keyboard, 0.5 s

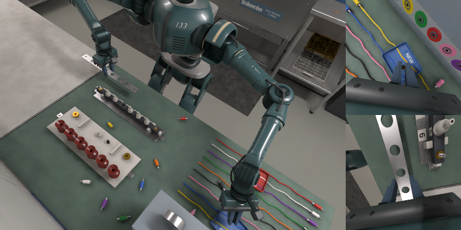R -257 769 779, 0 100 0, -60 0 -80, 31. L 276 777 107, 1 87 -48, -100 0 -1, 10. Base. Camera 834, 7 82 57, 100 -9 0

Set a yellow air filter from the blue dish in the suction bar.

R> x31 L> a67 r33 w73 i3 e13 l1 x10
